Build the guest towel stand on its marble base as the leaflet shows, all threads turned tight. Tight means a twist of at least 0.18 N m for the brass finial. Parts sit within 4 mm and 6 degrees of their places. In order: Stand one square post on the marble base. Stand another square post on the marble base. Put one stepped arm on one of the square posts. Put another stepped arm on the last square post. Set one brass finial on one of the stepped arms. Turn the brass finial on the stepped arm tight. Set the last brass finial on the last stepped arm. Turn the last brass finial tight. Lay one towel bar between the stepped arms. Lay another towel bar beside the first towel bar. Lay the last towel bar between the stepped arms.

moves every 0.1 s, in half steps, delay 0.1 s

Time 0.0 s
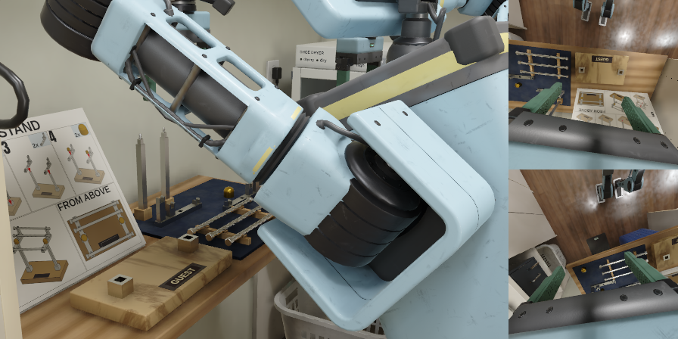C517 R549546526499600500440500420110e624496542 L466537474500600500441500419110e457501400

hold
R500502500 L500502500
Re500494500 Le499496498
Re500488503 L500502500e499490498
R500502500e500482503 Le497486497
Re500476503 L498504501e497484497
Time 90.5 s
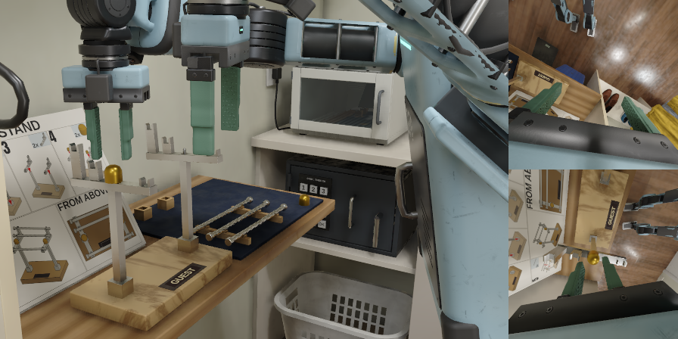C517 R447553446501600499600499506033e500515500 L488537397500600500483500401110e505483322

R500500500498394501500
R500500500498394501500e498494501
R500500500498394501500
R498500501498394501500
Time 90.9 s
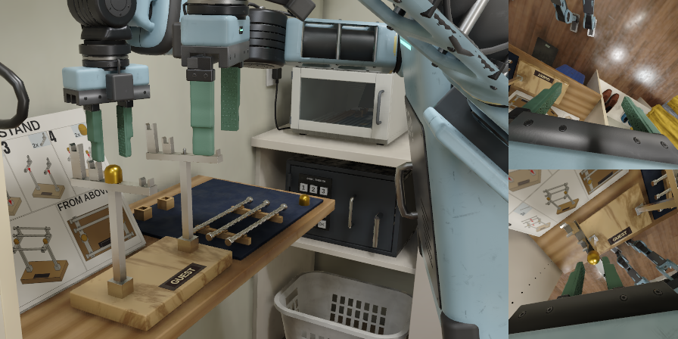C517 R447553446501600499566500575033e500514500 L488537397500600500483500401110e505483322

R500500500498394501500
R500504500498400501500
R500530500498424501500e499510506
R502552499498452501500
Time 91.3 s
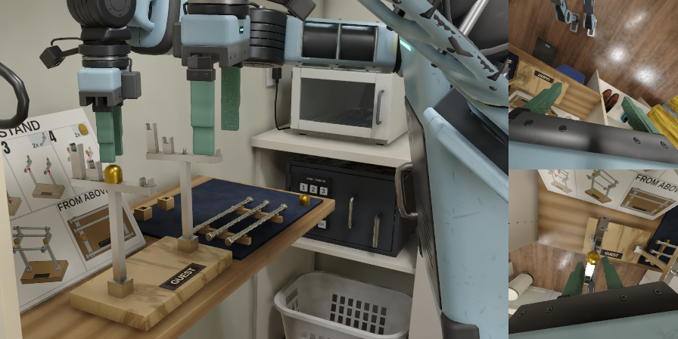C517 R447554446501600499493501600033e500515500 L488537397500600500483500401110e505483322

R503540500500476500500
R500514500500492500500
hold
R500500500500500500467
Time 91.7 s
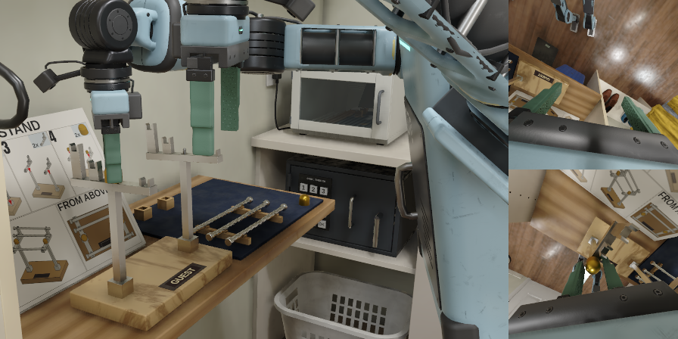C517 R447561446501600499470501595033e499518501 L488537397500600500483500401110e505483322

R500500500
hold
hold
hold
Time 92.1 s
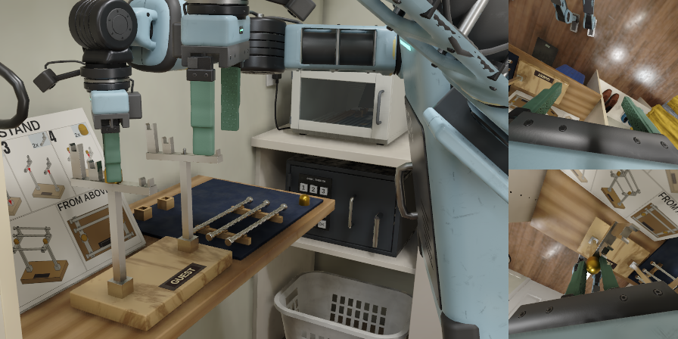C517 R447561446501600499470501595025e500518501 L488537397500600500483500401110e505483322

hold
R500500500502544499500
R500500500502586499500
R500500500502600499500
R500500500502602499500e500498500
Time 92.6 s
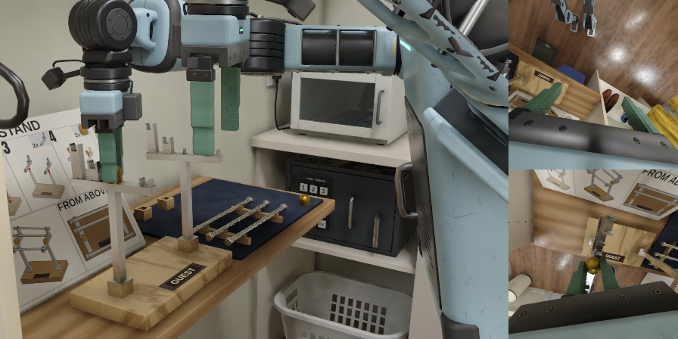C517 R447561446501600499511501599025e499518501 L488537397500600500483500401110e505483322

R500500500502604499500
R500500500502604499500
R500500500502602499500
R500500500502602499500
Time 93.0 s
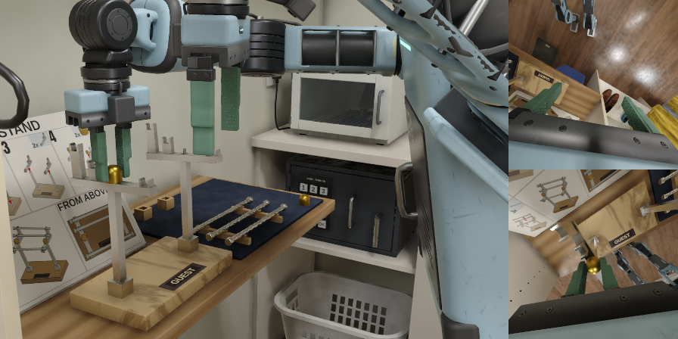C517 R447561446501600499578500563025e499519501 L488537397500600500483500401110e505483322

R500500500502602499500e500498500
R500500500502604499500
R500500500502604499500
R500500500502604499500
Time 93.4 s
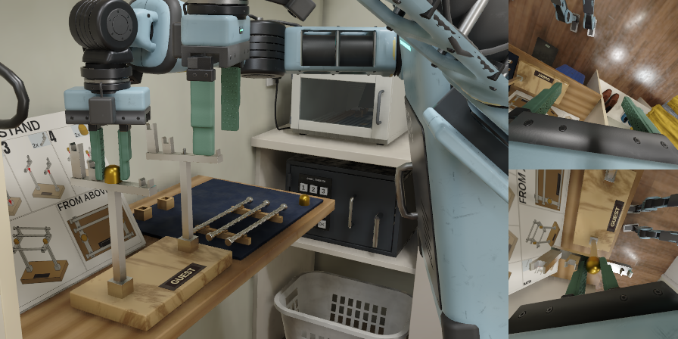C517 R446561446501600499600499490025e499519501 L488537397500600500483500401110e505483322

R500500500502602499500
R500500500500604497500e500500500
R500500500500604497500
R501500502502604499500
